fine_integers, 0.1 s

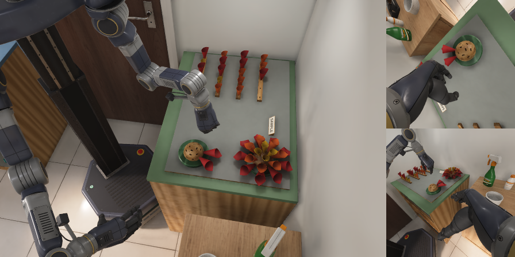R 500 -123 174, -55 42 -72, 52 85 10, 96, tips 15 -12 123, 21 106 124, 4 106 125, -13 107 122, -28 104 102. L 413 339 149, -20 54 -82, -68 52 51, 26, tips 15 -19 124, 15 -75 125, 6 -44 74, -10 -40 66, -21 -39 60. Base. Camera 899 -103 1066, -45 34 -83, 65 76 -5
50038,-12318,17406,-6076,-23258,-3756,9600,1494,-1202,12307,2111,10563,12424,395,10632,12533,-1254,10667,12163,-2815,10435,10223,41297,33851,14904,-11965,27063,9408,2585,1489,-1852,12427,1521,-7504,12523,598,-4369,7398,-991,-4003,6586,-2146,-3925,5987,0,0,0

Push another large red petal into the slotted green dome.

50045,-12322,17402,-6071,-23261,-3759,9600,1492,-1200,12307,2112,10562,12425,393,10631,12533,-1256,10666,12164,-2816,10434,10224,38270,38351,15141,-12934,25903,8826,2563,1495,-1830,12428,1514,-7485,12522,596,-4380,7420,-997,-3998,6551,-2123,-3928,5995,-28,8,2
